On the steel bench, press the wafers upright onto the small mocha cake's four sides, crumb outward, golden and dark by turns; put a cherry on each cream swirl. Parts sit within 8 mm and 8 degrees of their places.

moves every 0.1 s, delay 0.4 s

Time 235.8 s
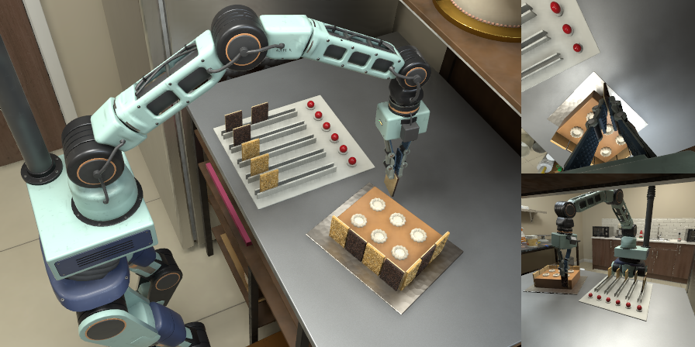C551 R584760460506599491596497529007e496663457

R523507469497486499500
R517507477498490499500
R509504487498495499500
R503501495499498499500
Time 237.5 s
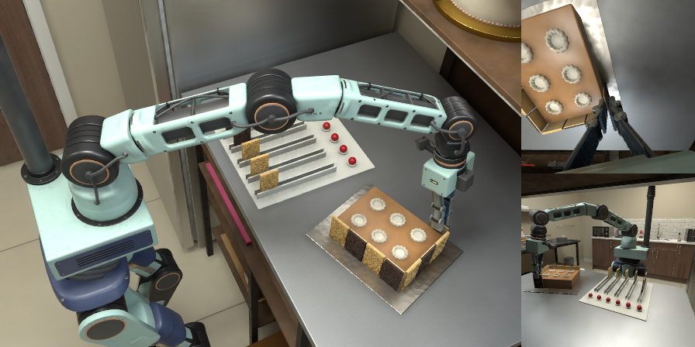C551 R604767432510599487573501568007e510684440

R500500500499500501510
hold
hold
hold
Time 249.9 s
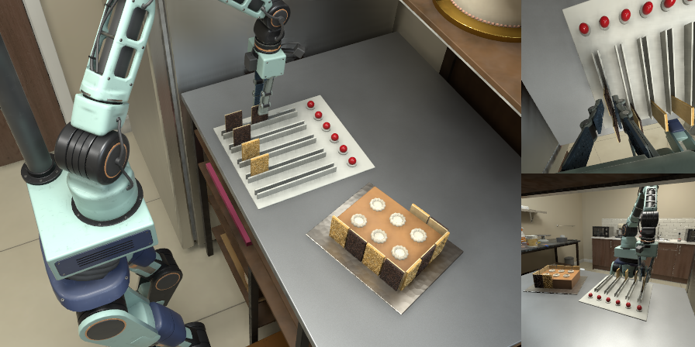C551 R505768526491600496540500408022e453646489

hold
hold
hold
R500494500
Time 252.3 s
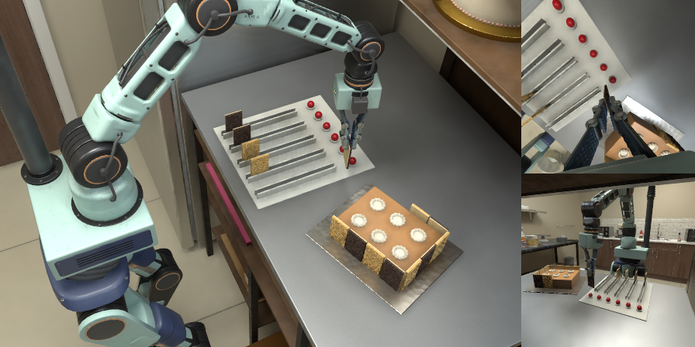C551 R561759483501600495599500510007e482651466

R530508463498480499500
R524508469498484499500
R518508476499489499500
R510505487500494499500
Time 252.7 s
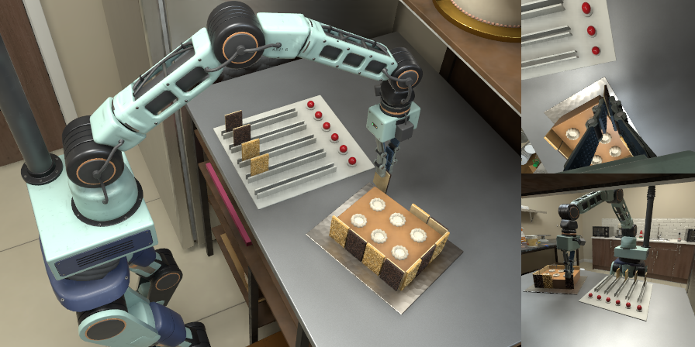C551 R579763464503600494587500550007e494660456

hold
hold
hold
R499500499499500500500
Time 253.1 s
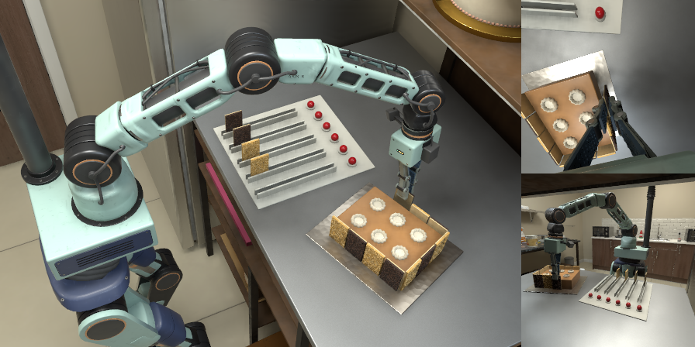C551 R588766452505600494574500567007e501668448

R496501497499500501500
R493503494499500502500
R492503493e498496502
R494502494
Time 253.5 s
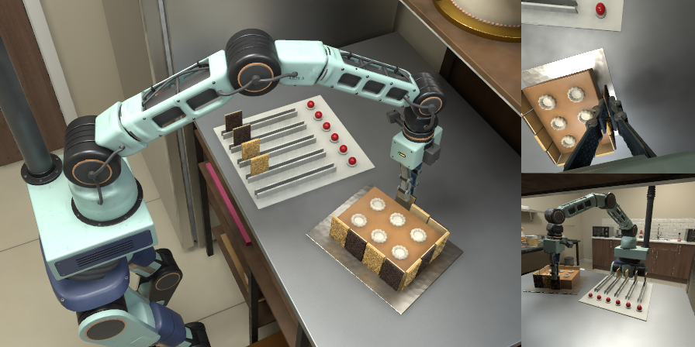C551 R589766452506600494574500568007e502669447

R496500498
hold
hold
R499501499499500501500
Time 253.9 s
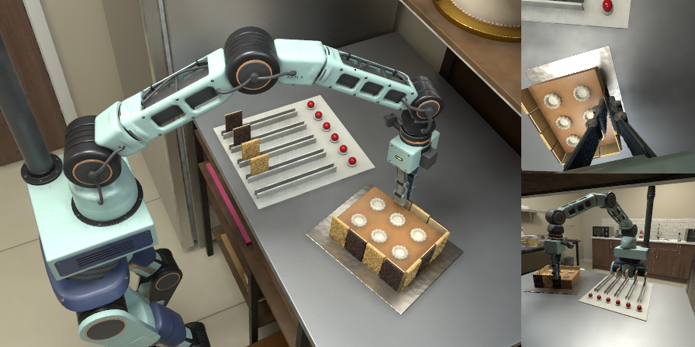C551 R586767449504600493573502568007e501668448

R500501500499500501510
hold
hold
hold
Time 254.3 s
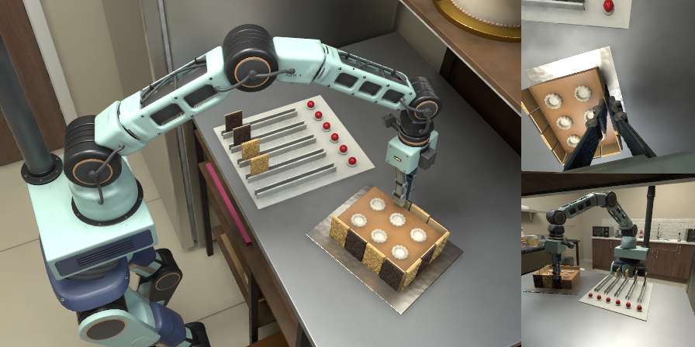C551 R586767449504600493573502568007e500666448

R500499500
R500495500
R501490501
R501485501
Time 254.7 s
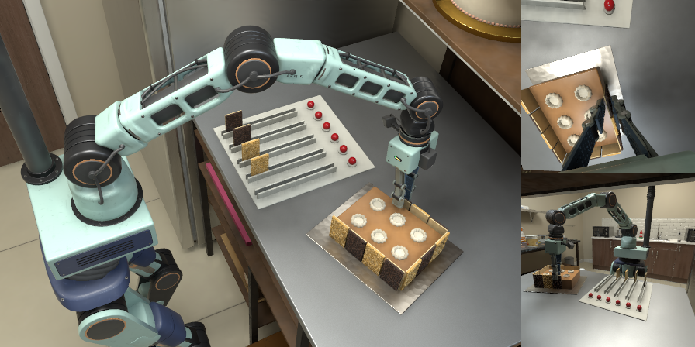C551 R586767449504600492573503568017e501667448

R498484501500501500505
R488485504501507500500
R477489509501515500500
R466492514501523500500
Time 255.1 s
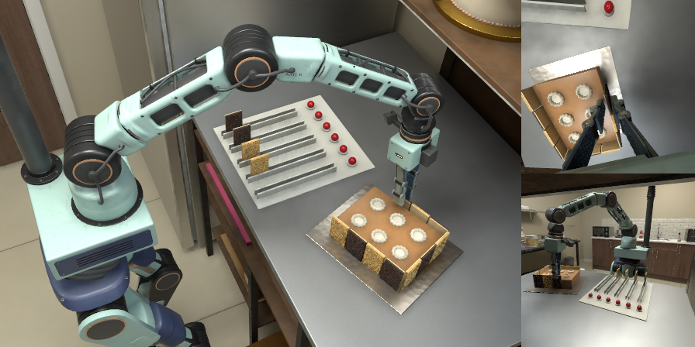C551 R586765449504600492573503568017e500667448

R458495517501528500500
R450497519502533500500
R446498520502536500500
R443500522501539501500
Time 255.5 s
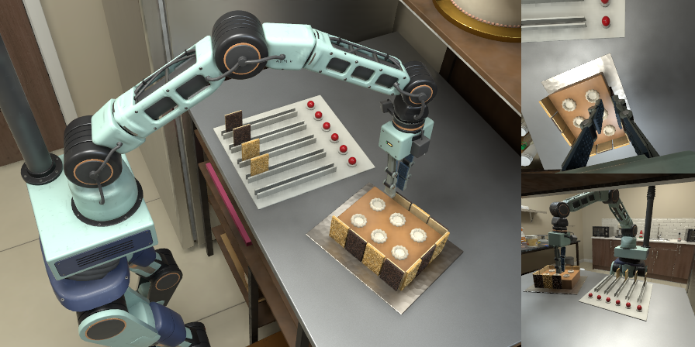C551 R579759452503600493583502556022e496660449

R442502522501540501500
R441503523501541501500
R441503522500541502500e466483515
R442504522500540502500e467486513
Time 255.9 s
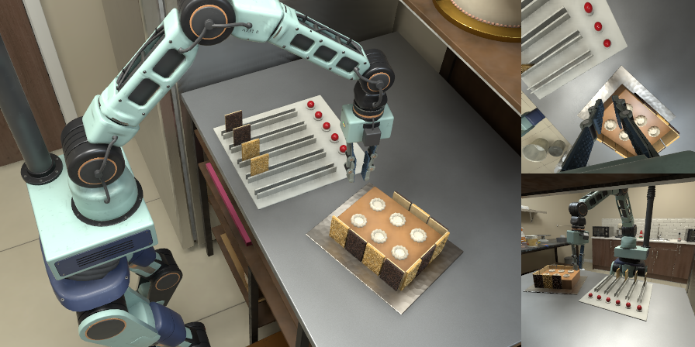C551 R557758460501600494600500509022e482647455

R444505523499539502500
R449504520499535502500
R454504518499531502500
R463503514499525501500
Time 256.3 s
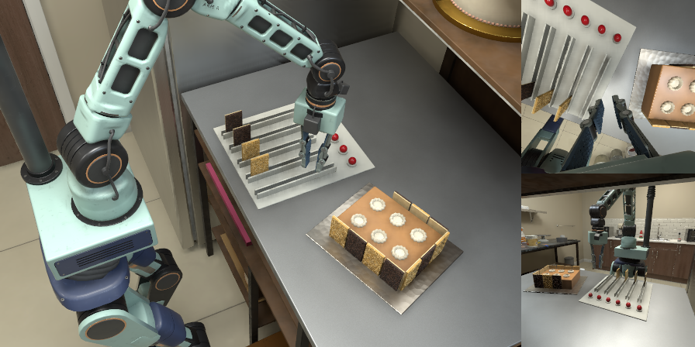C551 R532759470497600495586500450022e466637461

R471502511499519501500
R484501506500511501500
R495501502
hold
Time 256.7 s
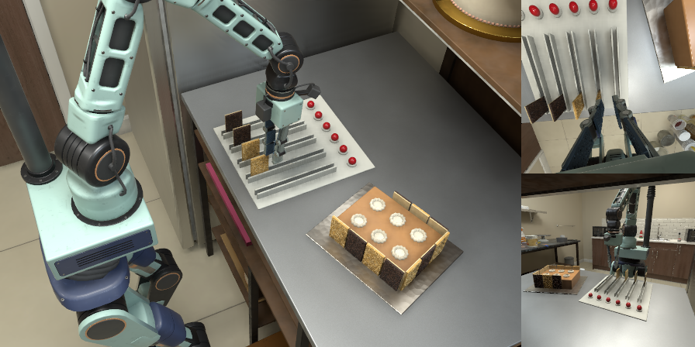C551 R510761478494600496552500415022e453632463

hold
R500511501500499502500
R500521502
R500519502499500501500
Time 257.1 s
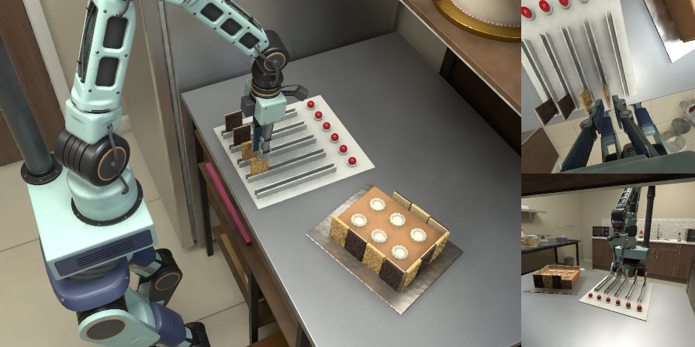C551 R505761480493600496540500408022e449631462

R499510500
R500504500
hold
hold
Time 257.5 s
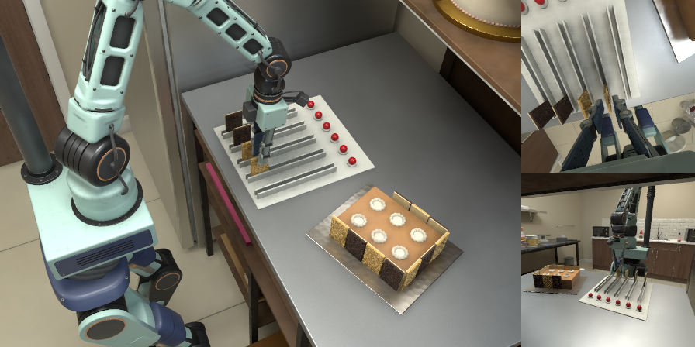C551 R505767481491599496541500409022e452633465

R500499500500500500486
hold
R500500500
hold
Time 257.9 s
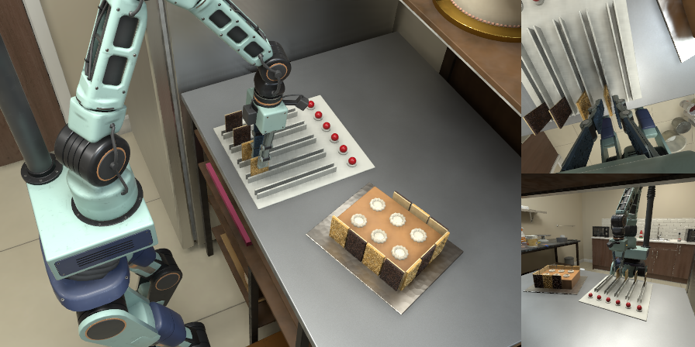C551 R505768481491599495540500408022e454634467

hold
hold
R500494500
R500488500
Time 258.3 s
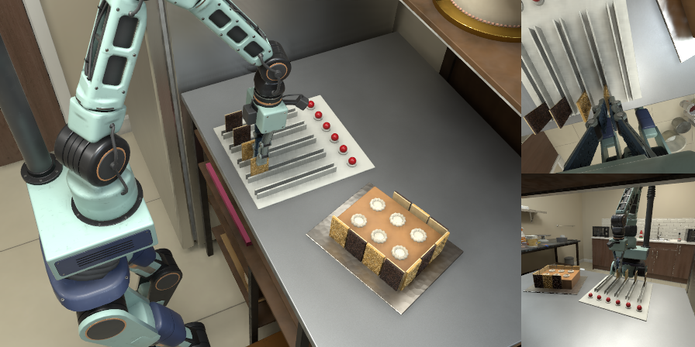C551 R505768481491599495540500408007e454634467

R500484500
R502483500500498500500
R516485500501489500500
R532489499502478499500
R547494499503468498500
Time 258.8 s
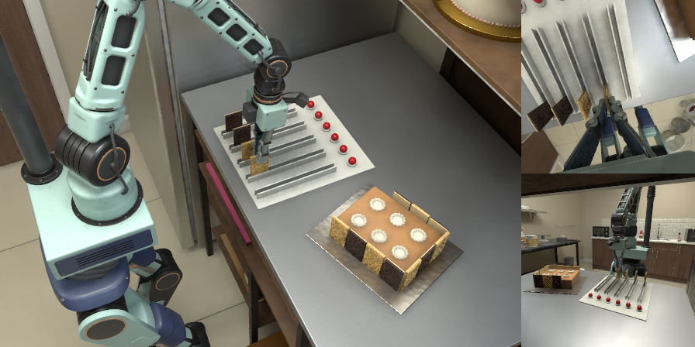C551 R505767481491599495540500409007e452633466

R554497499503462498500
R560500498502458498500
R561502497502456497500
R562503495502455496500e536521498
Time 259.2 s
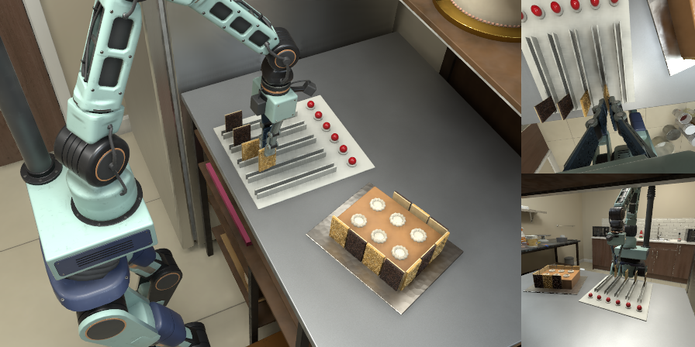C551 R512759481492600496555501417007e453633463

R562504492501456496500
R562507488499455496500
R560508483498455497500
R555509477498459497500
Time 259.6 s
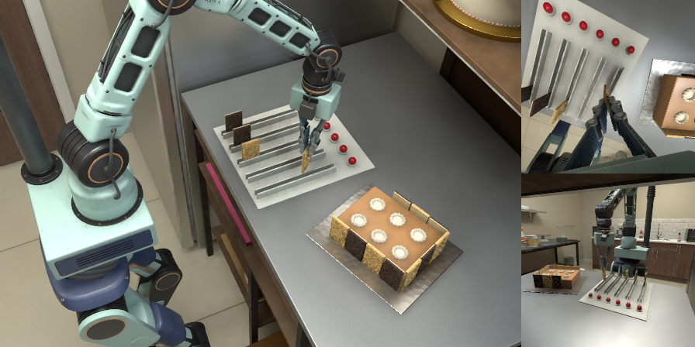C551 R536759480497600497593502463007e468640464

R547510473497464498500
R536510469496472499500
R525509471497481499500
R513505481498489499500
